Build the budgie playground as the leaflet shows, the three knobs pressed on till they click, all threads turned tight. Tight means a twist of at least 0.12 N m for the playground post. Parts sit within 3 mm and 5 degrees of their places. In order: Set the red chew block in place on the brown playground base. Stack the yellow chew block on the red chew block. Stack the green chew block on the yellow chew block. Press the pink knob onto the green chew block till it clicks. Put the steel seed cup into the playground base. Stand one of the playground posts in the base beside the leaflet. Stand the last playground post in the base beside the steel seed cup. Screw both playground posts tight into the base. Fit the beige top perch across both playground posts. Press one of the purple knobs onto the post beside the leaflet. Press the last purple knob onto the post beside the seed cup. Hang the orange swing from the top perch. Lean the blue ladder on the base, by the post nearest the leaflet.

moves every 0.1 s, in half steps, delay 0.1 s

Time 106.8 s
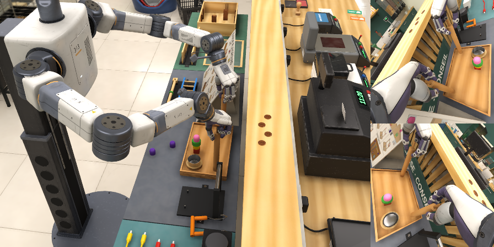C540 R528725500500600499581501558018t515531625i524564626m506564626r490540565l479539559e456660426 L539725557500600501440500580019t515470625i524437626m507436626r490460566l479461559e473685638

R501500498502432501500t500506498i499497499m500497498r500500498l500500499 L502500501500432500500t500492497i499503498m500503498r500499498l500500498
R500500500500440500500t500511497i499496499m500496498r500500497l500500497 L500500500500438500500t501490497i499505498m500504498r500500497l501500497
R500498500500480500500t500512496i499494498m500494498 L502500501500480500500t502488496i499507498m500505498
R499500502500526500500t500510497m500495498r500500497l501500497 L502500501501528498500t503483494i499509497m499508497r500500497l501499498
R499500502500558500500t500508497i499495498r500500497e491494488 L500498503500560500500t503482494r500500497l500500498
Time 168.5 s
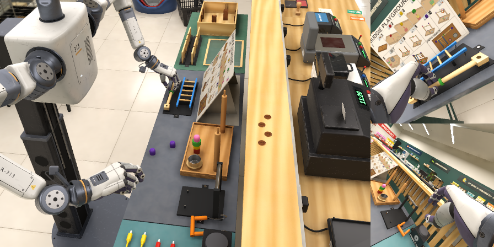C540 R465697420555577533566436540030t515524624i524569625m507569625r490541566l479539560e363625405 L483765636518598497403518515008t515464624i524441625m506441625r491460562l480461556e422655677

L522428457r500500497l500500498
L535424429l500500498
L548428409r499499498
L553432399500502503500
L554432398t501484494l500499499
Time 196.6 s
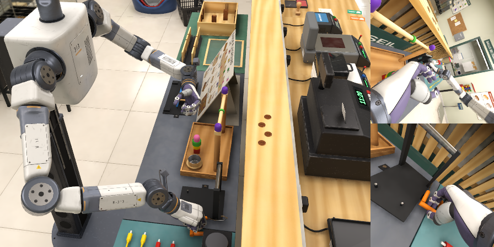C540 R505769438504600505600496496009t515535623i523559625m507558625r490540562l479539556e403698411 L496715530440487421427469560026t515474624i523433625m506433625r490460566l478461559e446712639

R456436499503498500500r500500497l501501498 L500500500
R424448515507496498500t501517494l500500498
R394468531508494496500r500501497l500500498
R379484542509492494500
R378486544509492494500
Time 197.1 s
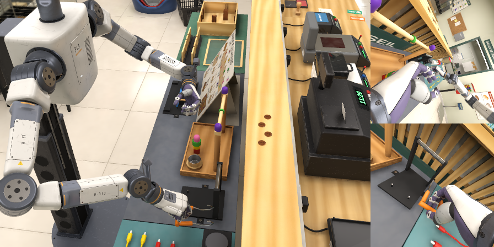C540 R487758442506599509600494498009t515534623i524558625m507558625r491540558l479540553e387683403 L496715530440487421427469560026t515474624i523433625m506433625r490460566l478461559e446712639

R381486543511492496500r499501499l500501499e446408475
R386486542510492497500e467402478
R415478551515488494500e484420485
R452470561522484491500r500501499l500501499e499448492
R506470549522484491500
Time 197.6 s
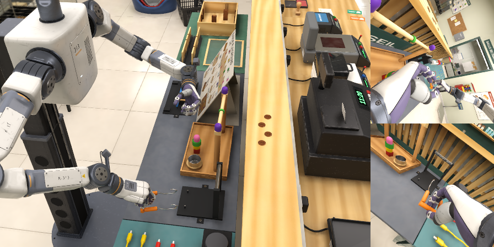C540 R462753453510598517599489505009t515534623i524558625m507558625r490541557l479541552e379665398 L496715530440487421427469560026t515474624i523433625m506433625r490460566l478461559e446712639

R560476527515488494500
R588482516515490494500
R582480517516488492500
R570480520520486490500
R557480520520484490500e544512501
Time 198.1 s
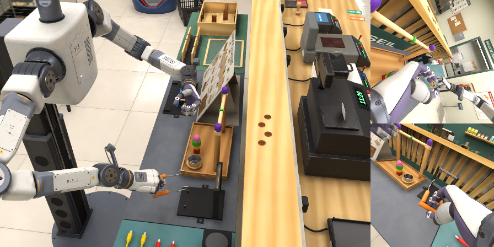C540 R474747462514593534597480514008t515534623i524558625m507558625r490542556l478542551e384671399 L496715530440487421427469560026t515474624i523433625m506433625r490460566l478461559e446712639

R538484516514486491500e537498498
R517488510510492493500
R504492505508496496500
R504494505508496496500e525474494
R504494508506496495500
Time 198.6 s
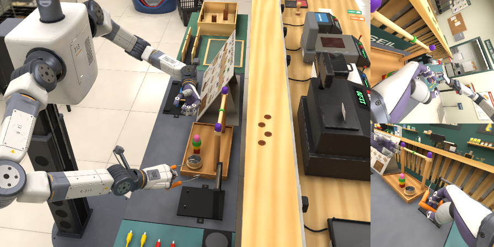C540 R483743466516587546594472521008t515534623i524558625m507558625r490542556l478542551e392670398 L496715530440487421427469560026t515474624i523433625m506433625r490460566l478461559e446712639

R501494506506494495500
R496496505507494498500
R499494502507494498500
R498496506507494498500
R498496506507494498500
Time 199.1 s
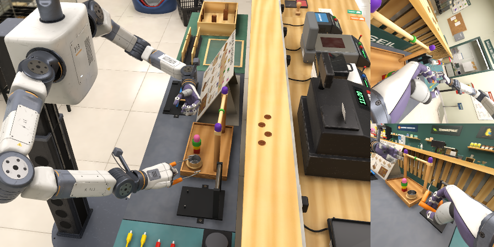C540 R483742467517584552592467523008t515534623i524558625m507558625r490542556l478542551e398663397 L496715530440487421427469560026t515474624i523433625m506433625r490460566l478461559e446712639

R500496507508494496500
R501494506508494496500
R501492508509492494500
R498484519521482488500
R493476532536472482500
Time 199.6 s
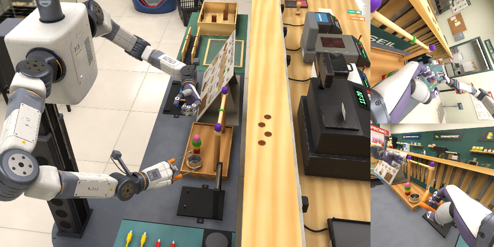C540 R483740469517579558589462525008t515534623i524558625m507558625r490542556l478542551e402662398 L496715530440487421427469560026t515474624i523433625m506433625r490460566l478461559e446712639

R491472538544464478500
R492470541545462476500e564526518
R492470541546464475500e568532523
R493468542548464476500e570542530 L501500498
R495470544548464476500e574548538 L501502486
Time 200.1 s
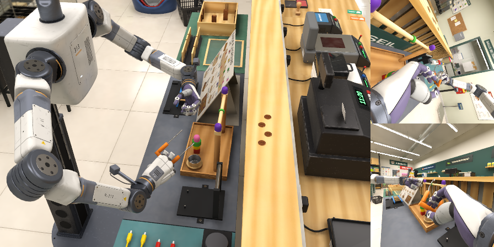C540 R481732480508551586571436531008t515534623i524558625m507558625r490542556l478542551e415666401 L496715530440487421427469560026t515474624i523433625m506433625r490460566l478461559e446712639

R495470546546464475500 L503504470
R497470545545464476500 L505504449501500498500
R495470544545464476500 L503506435
R496470542541468478500 L493504432500498497500e521510461
R496476535536472482500 L486502442
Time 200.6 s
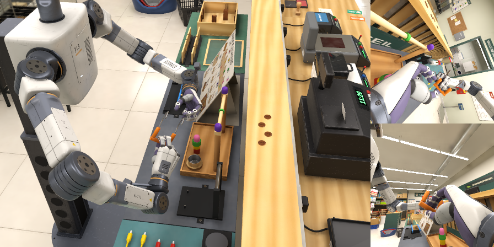C540 R479723492485513598546413519008t515534623i524558625m507558625r490542556l478542551e433680413 L497716521440488421426469560026t515474624i523433625m506433625r490460566l478461559e450714633

R496482525525480486500 L484498461
R497488518516488492500 L485496476
R498494509
R500498503503498500500 L495498496
hold
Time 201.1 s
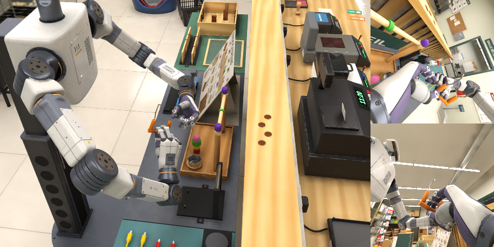C540 R477718497470496595535406507008t515534623i524558625m507558625r490542556l478542551e441687422 L494716512441488420426470560026t515474624i523433625m506433625r490460566l478461559e452715629

R500500500
hold
hold
hold
L492502487494500501500
L482500474489500502500
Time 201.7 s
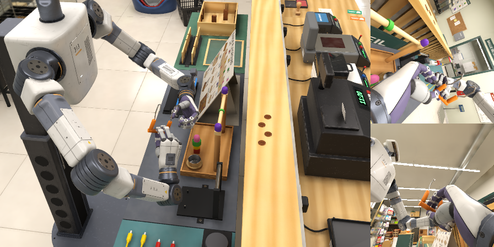C540 R477718497470495595535406506008t515534623i524558625m507558625r490542556l478542551e441687422 L494716511441488420426470560026t515474624i523433625m506433625r490460566l478461559e452715629

L474498465490500500500
L474494465493500500500
L477496470
L484496478500500500500
L493496490
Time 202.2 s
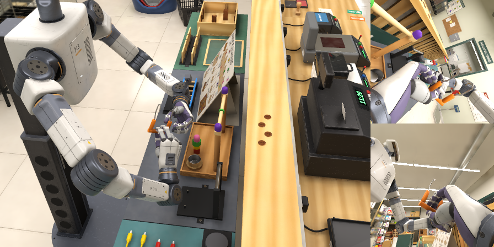C540 R477718497470495595535406506008t515534623i524558625m507558625r490542556l478542551e441687422 L488715504441483421426474562026t515474624i523433625m506433625r490460566l478461559e449720623

hold
hold
Lt500495500i500506500m500506500
Lt500497500i500502500m500501500
Lt500493499i500504499m500504499r500500499l501500499
Lt500497501i500505500m500505500r500501500l501500500
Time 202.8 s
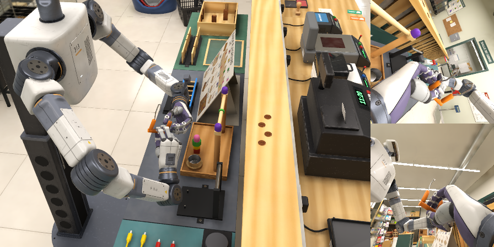C540 R477718497470495595535406506008t515534623i524558625m507558625r490542556l478542551e441687422 L487715503441483421426473562020t515471624i523437625m506436625r490460566l478461559e450720623

Li500504500m500505500r500501500
Lt500498500i500504500m500504500r500500501l500500501
Lt500495500i500504500m500504500
Lt500493498i500503499m500503499r500499499l500500499
Lt501486495i499506497m499506497r500500497l500500497
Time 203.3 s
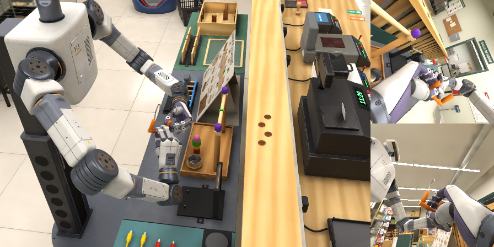C540 R477718497470495595535406506008t515534623i524558625m507558625r490542556l478542551e441687422 L487715503441483421426473562011t515467625i524441626m507441626r490460567l479461560e450720623

Ri499493497r500501500 Lt502481492i498508496m499508495l501500497
Lt502483494m499508496r500500497
Lt502483494i498509497r500500497l501499498
L500500500r500500497l500500498
Lr500500497l500500498
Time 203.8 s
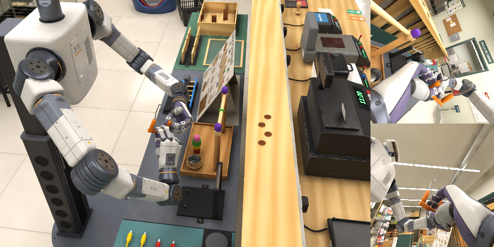C540 R477718497470495595535406506009t515534623i524558624m507558625r490543556l478542551e441687422 L487715503441483421426473562009t515465624i523442625m506442625r490460562l479460555e450720623

Lr500500497l500500498
hold
Lr500499497l500499498
hold
Rt501509497i499496499m499496498
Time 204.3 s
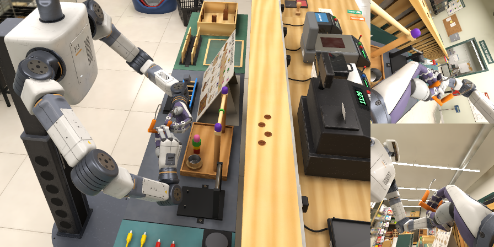C540 R477718497470495595535406506009t515534623i524558624m507558625r490543556l478542551e441687422 L487715503441483421426473562009t515465624i523442625m506442625r490459558l479460552e450720623

Rt499500500i500499500m500499500 Lt501483494r499499499l500499499
Rt500498500i500502500m500502500
Rt500496500i500504500m501504500
Rt500494500i500507500m500509500r500499502l500499501 Lr500499499l500499499
R502500501t500493500r500500504l501497503
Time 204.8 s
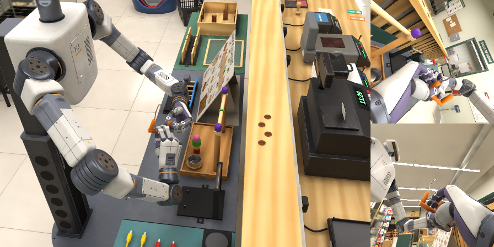C540 R477718497470495595535406506018t515530624i524562625m507563625r490543556l478542551e441687422 L487715503441483421426473562008t515465624i523442625m506442625r490458557l478458551e450720623

Rt500497500i500504500m499505500r500499504l500499504
Rr500498506l500499503
R502498491r500498505l500501504
R506492479t500500501i500501501r500499504l501499504
R511484458498502499500l501499504 L505504504501494498500
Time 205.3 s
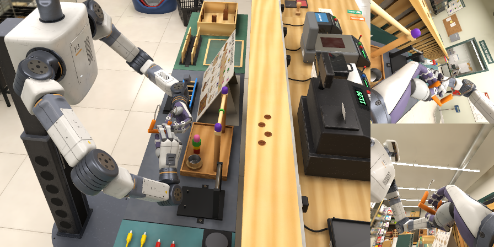C540 R478718496470495595535406506025t515527624i524567625m506568625r490540564l479540557e440686421 L487715503441483421426473562008t515465624i523442625m506442625r490458556l478458551e450720623

R513476435496506499500r500500502 L512508511502486497500
R506470415486514499500e459452447 L522516524506472492500
R492468404474528501500e429426425 L534524535508460489500
R481470408467534500500 L537528540510454487500
R477474423469534502500 L537526538510456487500
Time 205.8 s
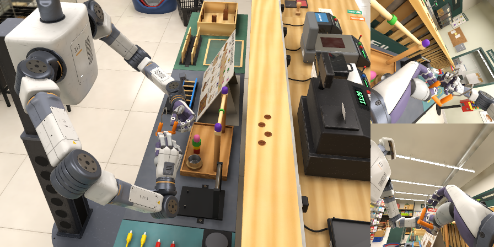C540 R479712478484508598536408513026t515526625i524567626m506568625r490540566l479539559e432677411 L494719508458490410413476543008t515465624i523442625m506442625r490458556l478458551e446719629

R479478437473530500500 L533522532510458487500e543438552
R481480438471530498500 L538522533508458486500e570416547
R479478427466534499500 L549532544511448486500e556434529
R473474415462540501500 L551534548512442484500
R467470410460544500500 L549540549515438484500
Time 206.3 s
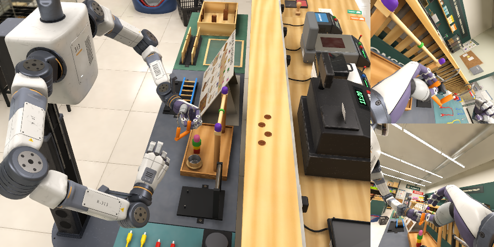C540 R475707459512536593542414528026t515526625i524567626m506568625r490540566l479539559e406661398 L505726517498501400401486502008t515465624i523442625m506442625r490458556l478458551e455706640

R467470413460544500500 L549536544515440484500
R473472415460542500500 L552534537512446487500
R478472416460542500500 L555526523508460489500
R476472415460542500500 L548518509504476495500
R474474421463540500500 L533506500501490498500
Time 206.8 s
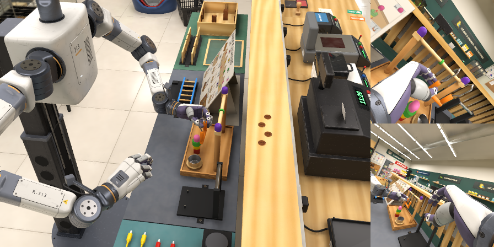C540 R469701436543564563555426538026t515526625i524567626m506568625r490540566l479539559e369652399 L520735527541509409409500459008t515465624i523442625m506442625r490458556l478458551e453711635

R477480433467536500500e416488535
R484484448473528500500
R491488466483518500500 L502500501
R497494480490510500500
R500498490
